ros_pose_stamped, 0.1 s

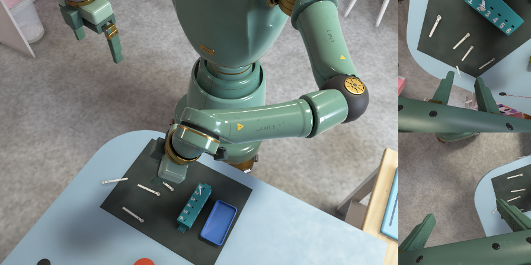R 518 -43 271, 0 0 -100, 0 100 0, 110. L 625 208 125, 20 -40 -90, 89 46 -1, 38. Camera 822 470 771, -43 -33 -84, -61 80 0
right_pose: {position: {x: 0.5177, y: -0.0433, z: 0.2712}, orientation: {x: 0.000, y: -1.000, z: 0.001, w: 0.001}}
right_gripper: {position: 0.1100}
left_pose: {position: {x: 0.6246, y: 0.2079, z: 0.1248}, orientation: {x: 0.504, y: 0.833, z: -0.121, w: 0.193}}
left_gripper: {position: 0.0377}

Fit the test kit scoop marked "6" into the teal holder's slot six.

right_pose: {position: {x: 0.5178, y: -0.0435, z: 0.2711}, orientation: {x: 0.000, y: -1.000, z: 0.000, w: 0.000}}
left_pose: {position: {x: 0.6445, y: 0.1621, z: 0.1215}, orientation: {x: 0.468, y: 0.867, z: -0.088, w: 0.148}}
